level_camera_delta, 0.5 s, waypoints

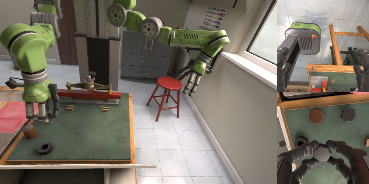R -275 386 372, 0 100 -2, -1 2 100, 13, tips 19 -15 146, 18 14 146, -18 14 146, -18 -15 146. L 274 357 649, -38 93 -4, 11 0 -99, 126, tips 18 74 147, 18 -74 147, -18 -74 147, -18 74 147. Base. Camera 487, 6 55 83, 99 -12 0

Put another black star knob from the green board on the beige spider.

R556482567501398501487t500508497i500486495m500486494r500513495 L500500500500500500500t500500500i500500500m500500500r500500500 B500500500
